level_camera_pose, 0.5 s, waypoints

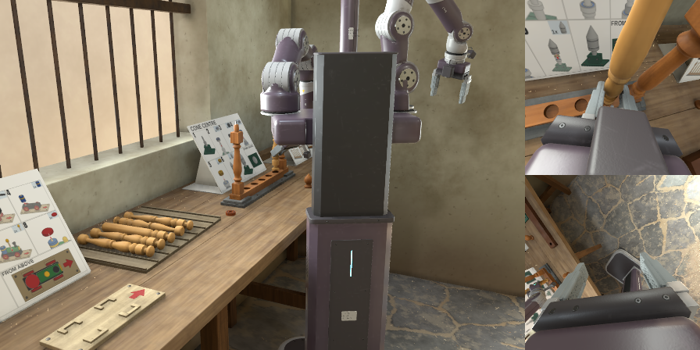R 646 166 1668, 0 96 27, 70 19 -69, 94. L 58 430 1982, -55 60 57, 72 0 69, 29. Base. Camera 1378, 0 26 97, 100 1 0
R662542667500596527570519431094 L515608745445560557572500569029 B500500500

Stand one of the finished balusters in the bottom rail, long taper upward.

L514611745445560558572499569000
